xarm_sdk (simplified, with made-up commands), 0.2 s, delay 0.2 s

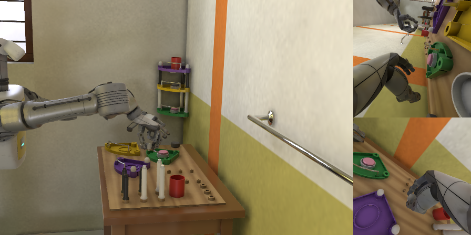R 629 13 132, 1 0 -100, 100 0 1, 13, tips 16 36 133, 26 65 135, 6 66 135, -11 47 60. L 753 334 90, 75 -31 -58, 5 90 -43, 64, tips 12 -11 134, 26 -91 136, 7 -90 136, -11 -43 72. Base. Camera 364 -1765 663, 20 95 -22, 98 -20 3
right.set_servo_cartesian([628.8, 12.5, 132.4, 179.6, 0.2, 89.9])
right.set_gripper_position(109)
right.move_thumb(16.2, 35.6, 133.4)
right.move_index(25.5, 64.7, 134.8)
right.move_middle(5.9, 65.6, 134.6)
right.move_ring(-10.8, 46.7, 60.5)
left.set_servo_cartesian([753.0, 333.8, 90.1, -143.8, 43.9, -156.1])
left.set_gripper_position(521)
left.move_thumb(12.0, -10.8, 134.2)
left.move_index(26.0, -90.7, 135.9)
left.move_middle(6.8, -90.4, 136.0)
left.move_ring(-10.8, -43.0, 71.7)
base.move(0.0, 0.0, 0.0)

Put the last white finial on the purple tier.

right.set_servo_cartesian([560.2, 118.7, 124.8, 179.8, -0.2, 99.7])
right.set_gripper_position(0)
right.move_thumb(16.2, 55.6, 126.4)
right.move_index(23.8, 55.1, 131.5)
right.move_middle(6.3, 55.0, 130.1)
right.move_ring(-10.8, 46.0, 60.8)
left.set_servo_cartesian([753.0, 334.0, 90.1, -143.7, 43.9, -156.1])
left.set_gripper_position(523)
left.move_thumb(12.4, -10.3, 134.2)
left.move_index(26.0, -90.8, 135.9)
left.move_middle(6.8, -90.5, 136.0)
left.move_ring(-10.8, -43.0, 71.6)
base.move(0.0, 0.1, 0.0)
